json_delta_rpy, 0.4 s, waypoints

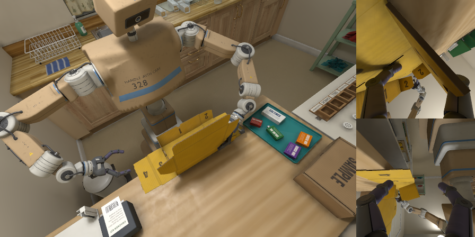R 283 -311 900, 3 78 -63, -99 9 6, 92, tips 0 -54 146, 0 55 146. L 467 109 884, 12 -85 -52, 83 -19 52, 56, tips 0 37 146, 0 -36 147. Base. Camera 717 -183 1609, -55 25 -80, 54 83 -12

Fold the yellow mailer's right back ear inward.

{"right": {"position": {"x": -8.8, "y": -6.2, "z": 0.0}, "rotation": {"roll": 0.4, "pitch": -3.4, "yaw": 4.0}, "thumb": {"thumb_x": 0.0, "thumb_y": -0.1, "thumb_z": 0.0}, "index": {"index_x": 0.0, "index_y": -0.3, "index_z": 0.0}}, "left": {"position": {"x": 0.3, "y": 0.1, "z": -6.0}, "rotation": {"roll": 0.4, "pitch": -0.4, "yaw": 0.3}, "grip": 0.47, "thumb": {"thumb_x": 0.0, "thumb_y": -1.2, "thumb_z": -0.9}, "index": {"index_x": 0.0, "index_y": -4.3, "index_z": 0.9}}, "base": {"forward": 0.0, "left": 0.3, "turn_left": 0.0}}
